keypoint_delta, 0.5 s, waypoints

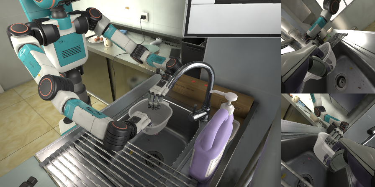R -16 565 517, 20 92 33, 44 -38 81, 0, tips 16 41 121, 21 53 121, 4 50 122, -14 48 120, -28 58 108. L 38 562 655, -22 94 -26, 61 34 72, 0, tips 17 -41 122, 21 -59 122, 4 -52 123, -13 -50 119, -27 -52 107. Camera 615, -2 60 80, 100 3 0

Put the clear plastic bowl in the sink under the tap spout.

R500500499500500501500500501t504537475i498476488m501487492r502493497l501501500 L500500500519511522481490478t499514499i500478500m500484500r500484501l500487501
